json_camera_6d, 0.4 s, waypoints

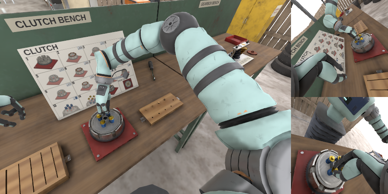R -164 55 528, -4 70 71, -20 69 -70, 7, tips 13 29 103, 20 46 105, 6 50 106. L -379 68 369, -4 70 72, -39 65 -65, 5, tips 13 -27 105, 13 -52 106, 6 -37 62. Base. Head -29 41. Camera 550, 5 -70 -71
{"right": {"position": [-0.164, 0.055, 0.528], "rotation": [0.979, 0.171, -0.111, -0.200, 0.690, -0.695], "gripper": 0.007, "thumb": [0.013, 0.029, 0.103], "index": [0.020, 0.046, 0.105], "middle": [0.006, 0.050, 0.106]}, "left": {"position": [-0.379, 0.068, 0.369], "rotation": [0.918, 0.309, -0.247, -0.393, 0.646, -0.654], "gripper": 0.005, "thumb": [0.013, -0.027, 0.105], "index": [0.013, -0.052, 0.106], "middle": [0.006, -0.037, 0.062]}, "base": [0.000, 0.000, 0.000], "head": [-0.509, 0.708]}

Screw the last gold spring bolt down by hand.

{"right": {"position": [-0.164, 0.056, 0.529], "rotation": [0.461, 0.647, -0.607, -0.886, 0.301, -0.352], "gripper": 0.000, "thumb": [0.014, 0.040, 0.100], "index": [0.018, 0.039, 0.102], "middle": [0.005, 0.042, 0.102]}, "left": {"position": [-0.380, 0.068, 0.369], "rotation": [0.918, 0.309, -0.247, -0.393, 0.645, -0.655], "gripper": 0.006, "thumb": [0.013, -0.028, 0.105], "index": [0.013, -0.052, 0.106], "middle": [0.005, -0.037, 0.062]}, "base": [0.000, 0.000, 0.000], "head": [-0.509, 0.708]}
